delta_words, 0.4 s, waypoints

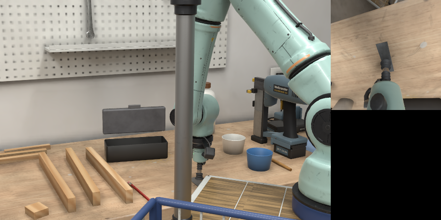R 98 483 1166, 0 100 0, -91 0 -42, 40. Camera 499, 0 24 97, 100 -1 0

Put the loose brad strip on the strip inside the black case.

R left 1 down 17
